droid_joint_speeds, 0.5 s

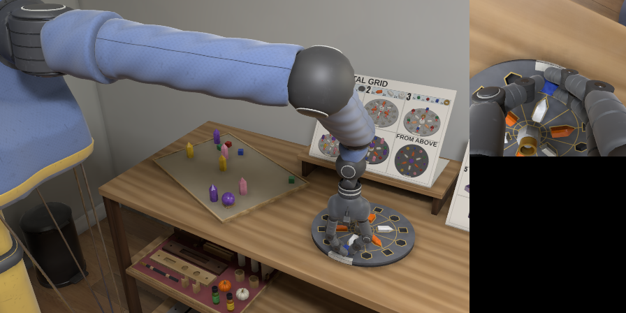R joints 83 72 -121 95 -53 -5 -2, 588 -648 42, -1 0 -100, -40 92 0, 5, tips 0 -16 176, 15 4 176, -15 19 178. Torso joints 901. Base. Camera -411 -1238 981, 62 62 -48, 68 -73 -7

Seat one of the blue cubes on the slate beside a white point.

[0.00, 0.01, 0.00, 0.02, 0.00, -0.03, 0.03, 1.00, 0.000, 0.000, 0.000, 0.000, 0.000, 0.000, 0.000, 0.000, 0.000, 0.000, 0.000, 0.000, 0.000]
